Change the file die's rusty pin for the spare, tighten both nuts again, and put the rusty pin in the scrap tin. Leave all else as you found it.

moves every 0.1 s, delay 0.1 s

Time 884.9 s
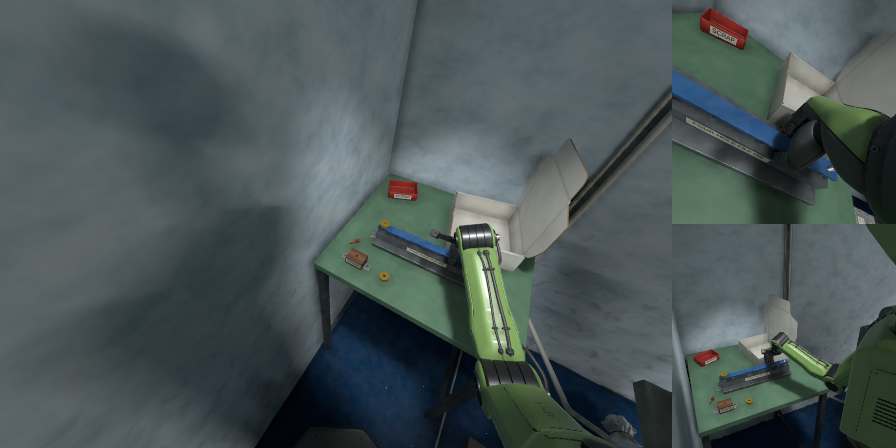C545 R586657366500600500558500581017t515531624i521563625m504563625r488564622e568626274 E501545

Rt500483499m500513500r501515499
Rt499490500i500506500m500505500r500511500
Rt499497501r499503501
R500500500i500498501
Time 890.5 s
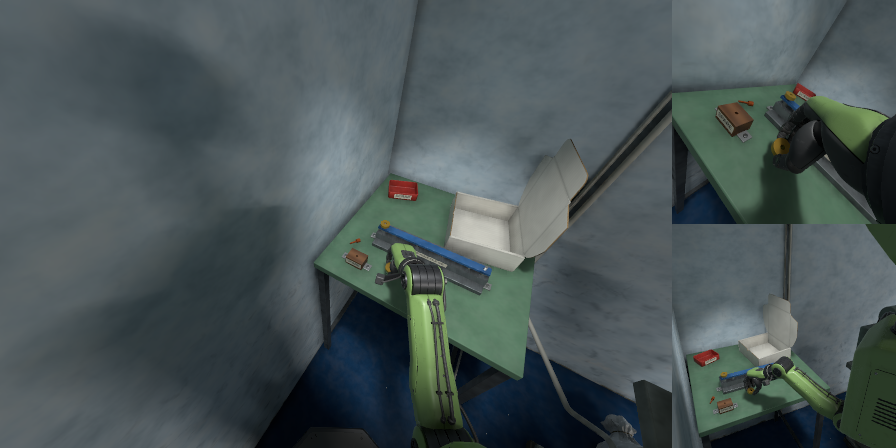C545 R537654357492596525516476596022t514527624i522565626m503564625r488558622e540640253 E501545

R531475495513506499500
R535481496511505497500
R539487497503507497500
R541493498495509498500
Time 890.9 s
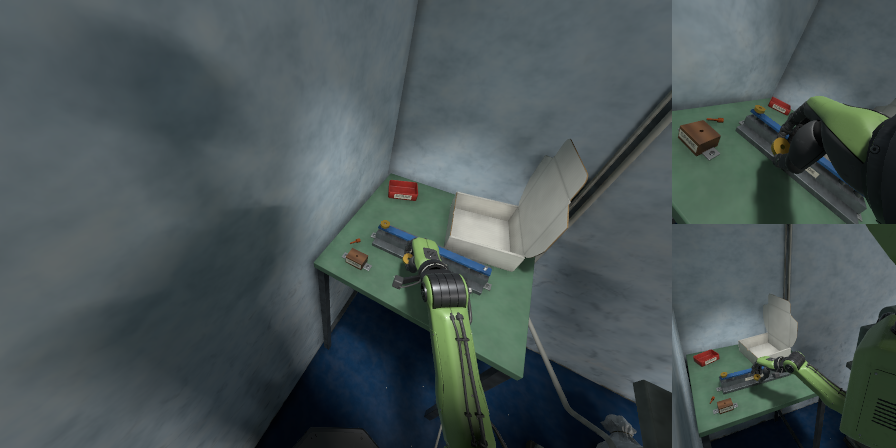C545 R549643356495590542524460588022t515528624i522566626m503564625r488558622e552640246 E501545

R541496499490512499500
R542498498489513500500
R542498497490514500500
R542499497491515500500
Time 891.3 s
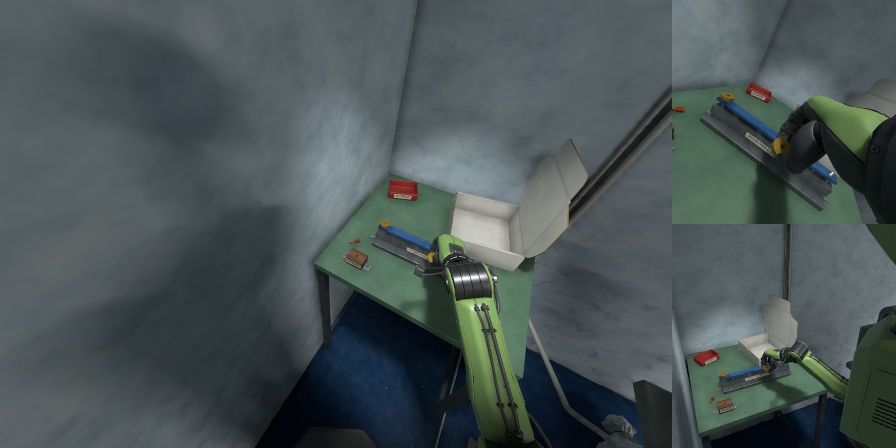C545 R566641354502594533537468588022t515528624i522566626m503564625r488558622e566635250 E501545

R542498497491516501500
R541498498491516501500t504524492m501493498
R541499497492517501500i498481493
R541500497492518501500
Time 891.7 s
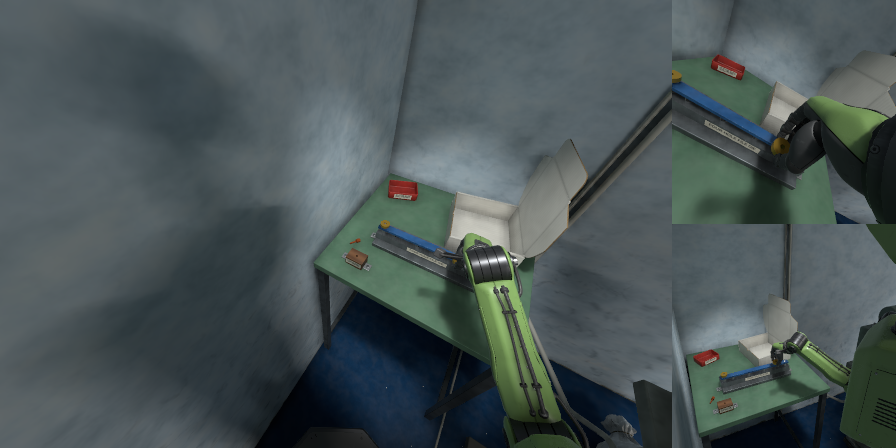C545 R582641353507598520555480581022t515528624i522566626m504564625r488558622e575630256 E501545

R540502497493518502500
R537504497493518503500
R531506497493517504500
R525507498494517505500
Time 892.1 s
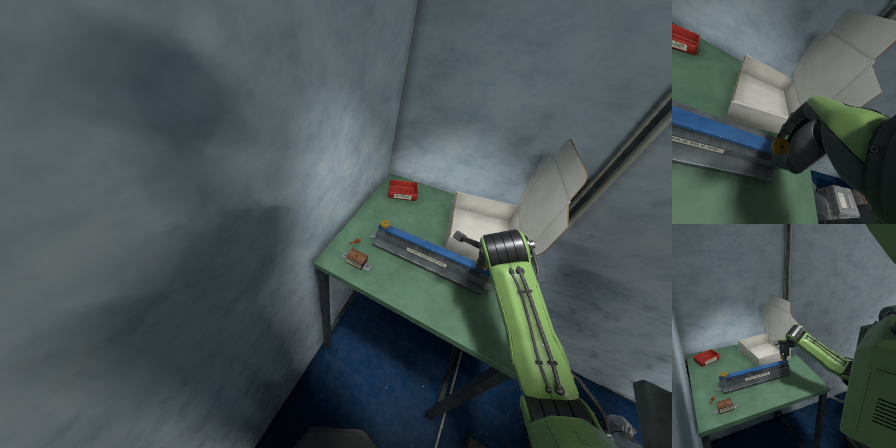C545 R598642351507599508575490566022t515528624i522565626m504564625r488558622e581624262 E501545

R519507498496515505500
R513506498497512504500
R507504498
R503501499
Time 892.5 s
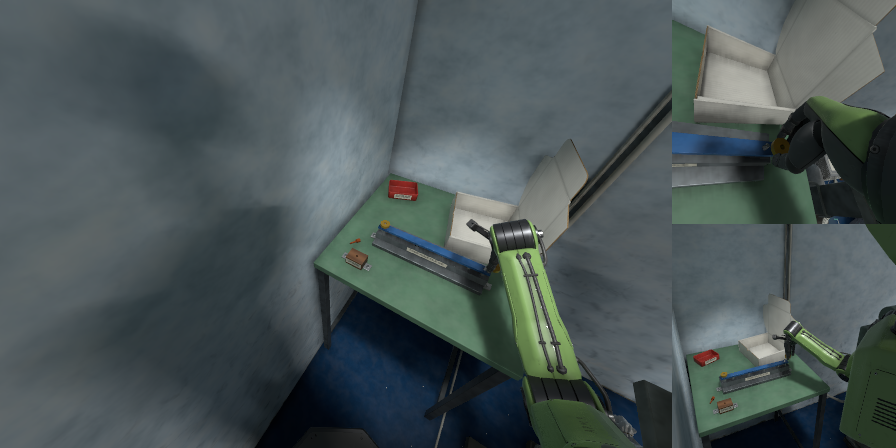C545 R606645350500600500587500549022t515528624i522565626m504564625r488558622e583621267 E501545

hold
hold
hold
hold
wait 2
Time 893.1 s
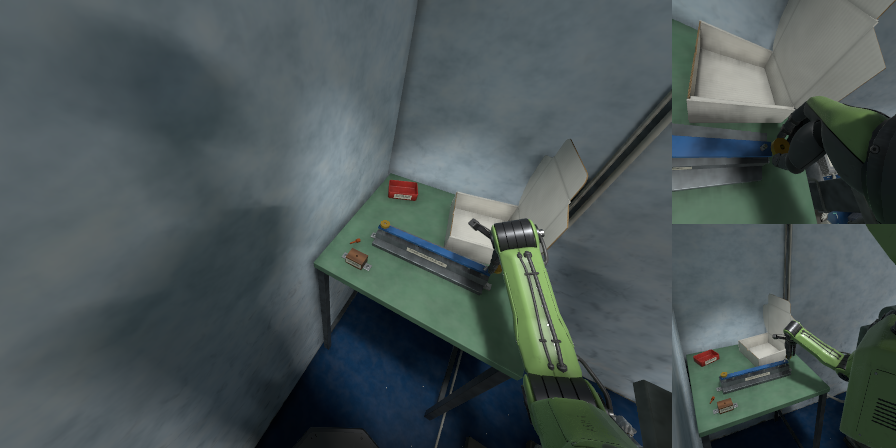C545 R607646350500600500588500548022t515528624i522565626m504564625r488558622e583621267 E501545

hold
R499500500
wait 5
R496502507501497500500
R493505513501494500500
R493505513500493500500
R495504508
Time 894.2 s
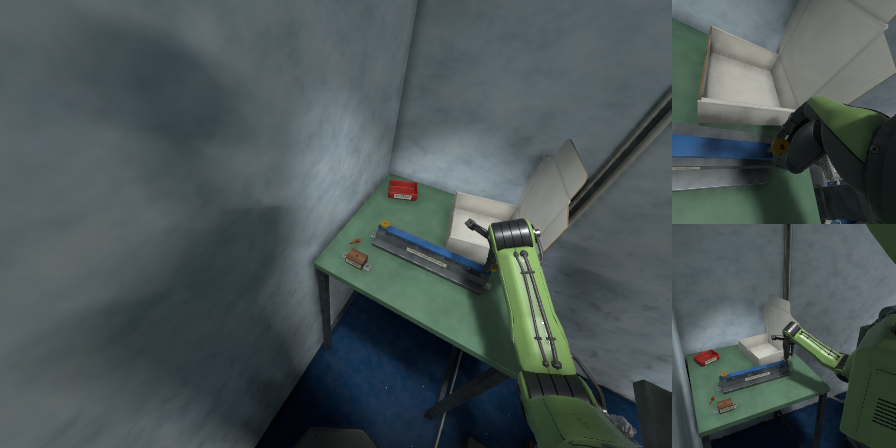C545 R605647353500600500585500553022t516528624i522565626m504564625r488558622e582621268 E501545

R498502503500498500500
R500503501
R500504500
R499505500500499500500
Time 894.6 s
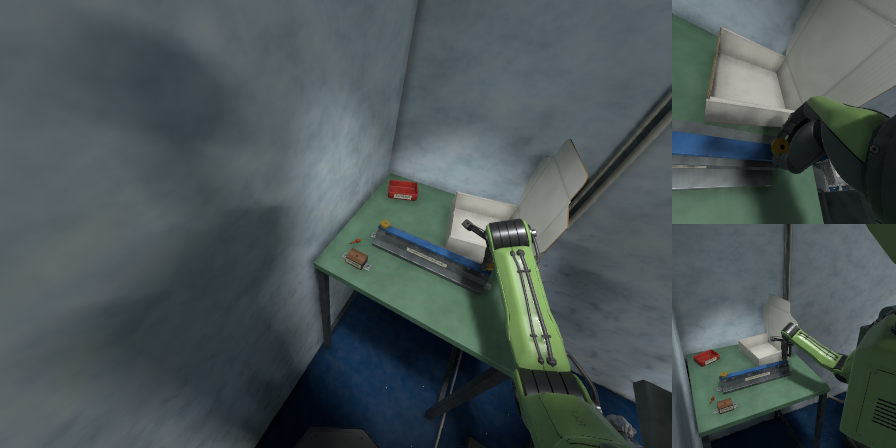C545 R605648355500600500583500555022t516528624i522565626m504564625r488558622e580622270 E501545

R499504500
hold
hold
hold
hold
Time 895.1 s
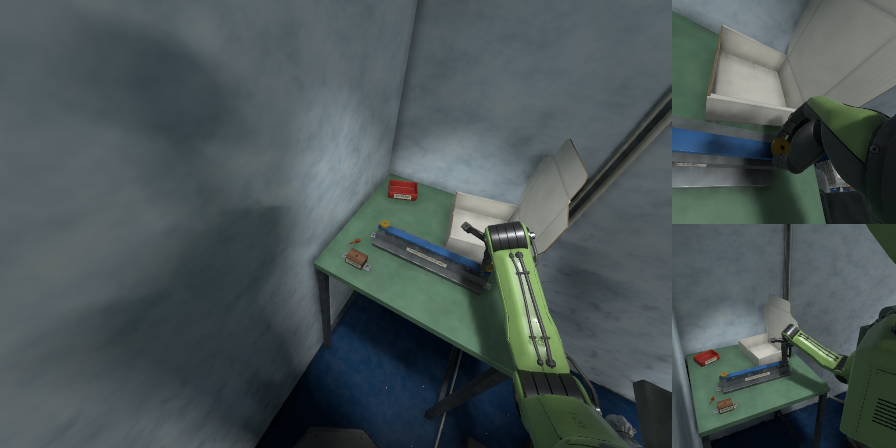C545 R605650354500600500583500556022t515527624i522565626m504564625r488558622e580622269 E501545

Rt502519495i498485495m501495498
Rt500506499i499495499m500498500
Rt500499500i500501500m500501500r500501500
Rt500498500i501502500m500502500r500503500
Rt500498500i501503500m500504500r500504500
Rt500497500i500504500m500504500r500505500
Rt500494500i500507500m500508500r500512500
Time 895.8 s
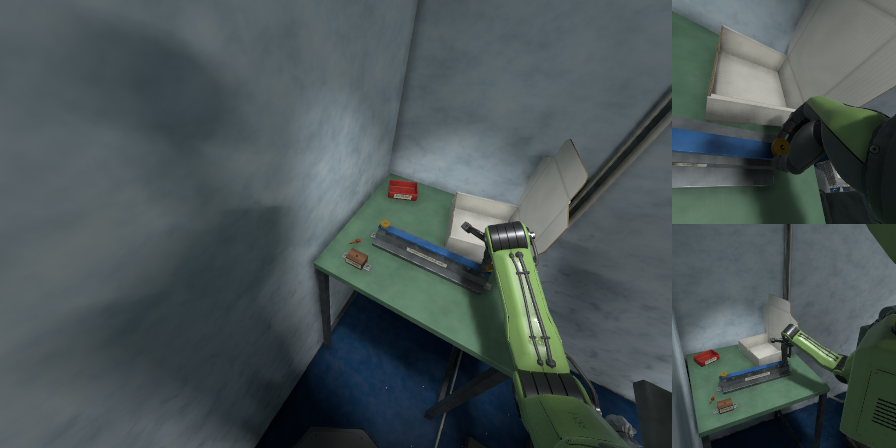C545 R605650354500600500583500556028t515524625i522568626m504566626r488561622e580622269 E501545

Rt500496500i499505500m500506500r500512500
hold
Ri499500500
R501500499500501500500
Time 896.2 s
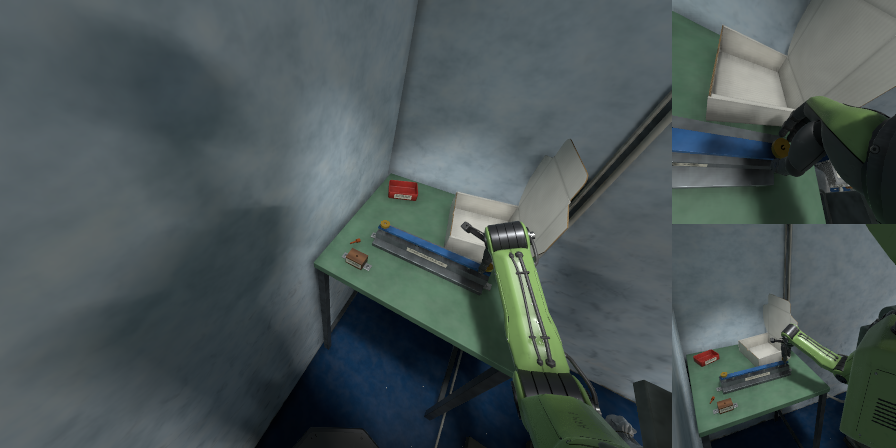C545 R604650354500600500583500556039t515520625i521574626m504574626r488573622e580622269 E501545

R505501492500504500500
R509502485500508500500
R514502488500508500500
R514501500500505500500
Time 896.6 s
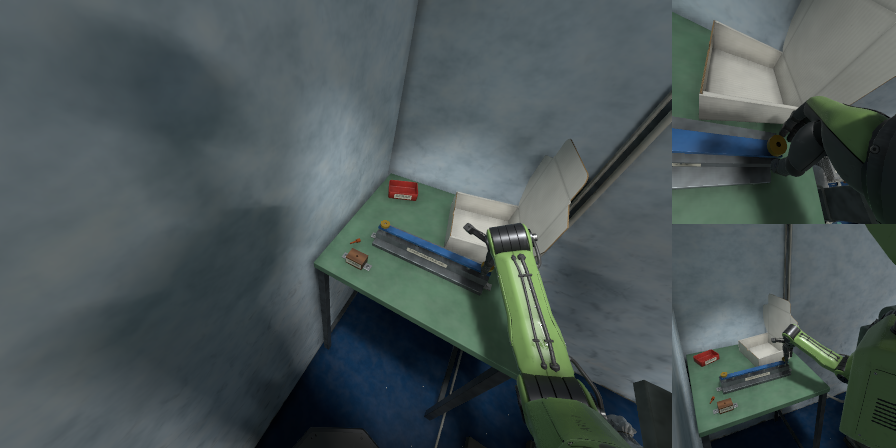C545 R606650351500600500586500551039t515520625i521574626m504574626r488574622e582622267 E501545

R502500517500496500500
R487499531500486500500
R474499535500481500500
R470499531501481499500t507506500
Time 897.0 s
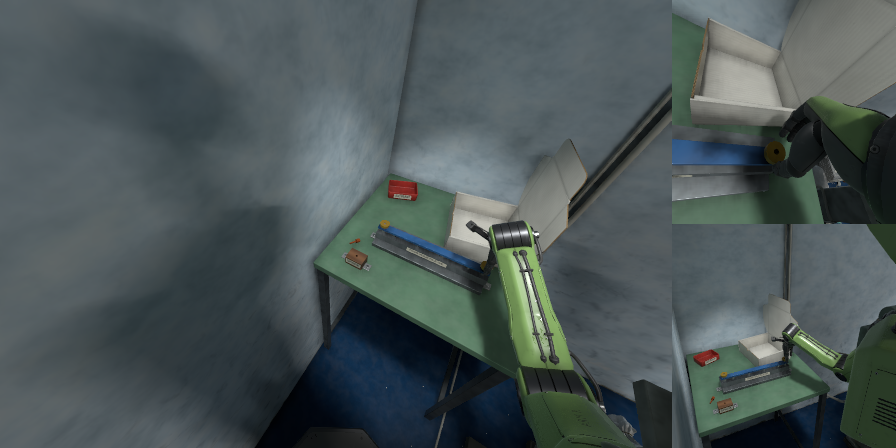C545 R607651357499600500584501555044t509515625i521574626m504574626r488574622e580621271 E501545

R471501511501487499500
R477501488t501502500
R495500475500505500500
R514500472500513501500t499500500
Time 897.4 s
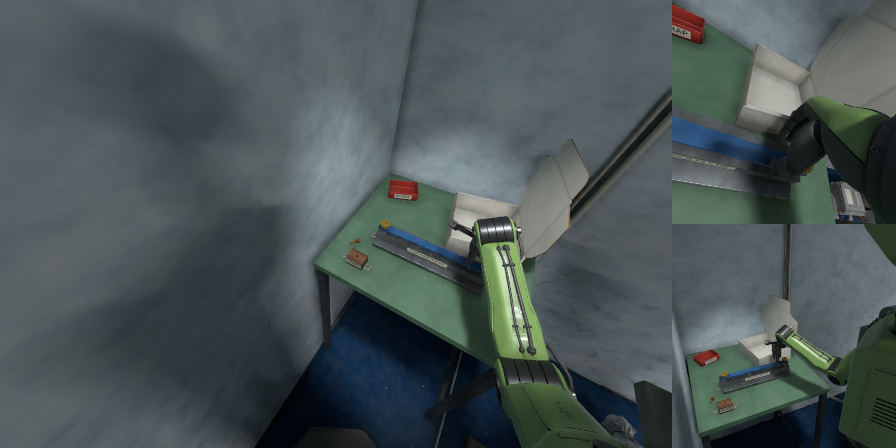C545 R597650361500600501572500569038t516521625i521574626m504574626r488574622e575623272 E501545

R524501470499518500500r499497499
R524502468499518500500r499492499
R525500482499515500500m499492499r500497499
R524500501i499493499m500497499r500499500
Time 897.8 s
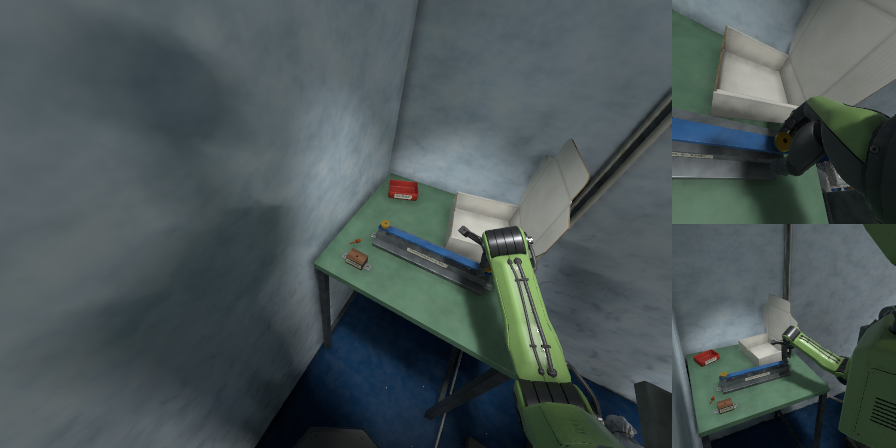C545 R603651350500600501584500554042t515521625i522579626m504576626r487574622e581623264 E501545

R510499523500497500500i500497499r500501500
R491501534500487500500
R476500535500481500500m500501500
R470498531501481499500t507506500i500501500
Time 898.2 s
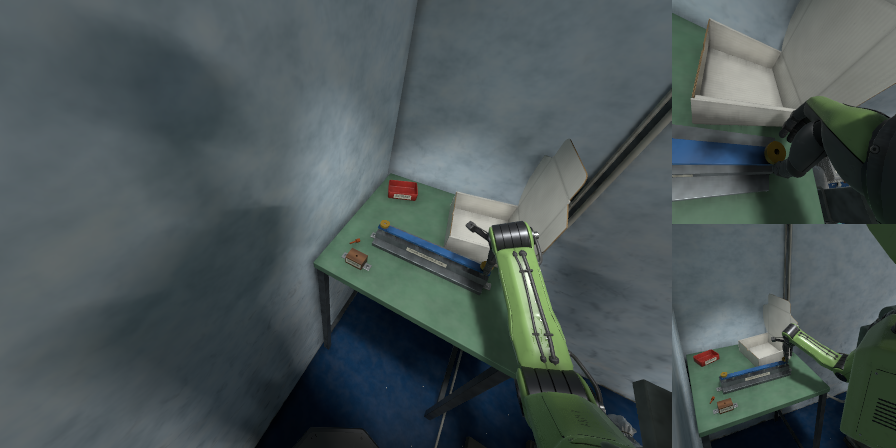C545 R607651356499600500584501555043t509515624i521573625m504573625r487573621e580621271 E501545

R471499511500487499500t504505499
R476500488500495500500t501501500
R496501474500505500500
R515500472501513500500
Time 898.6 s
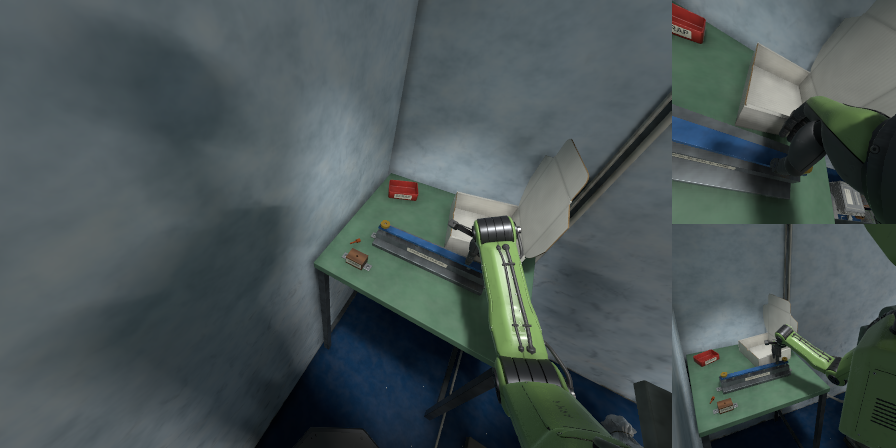C545 R596650361500600500572500569038t516521624i521573625m504573625r487574621e575623272 E501545

R524501470500518500500
R524502469499519501500r500493499
R526501482499515500500m499493499
R525500501499509500500i499494500r500499500
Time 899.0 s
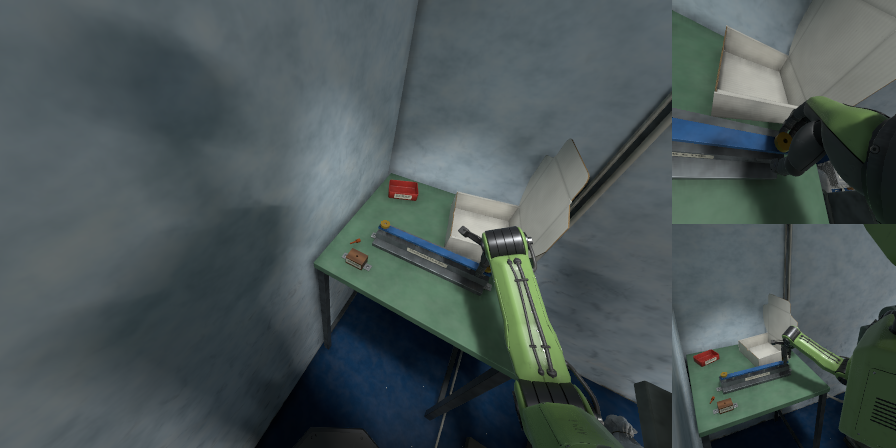C545 R603651350500600501584500554042t516520625i522579626m504576625r487574621e580623264 E501545

R509499522500497500500m500499500r500501500
R491500534500486500500i500499500
R476500535500481499500
R471498531501482499500t506506500
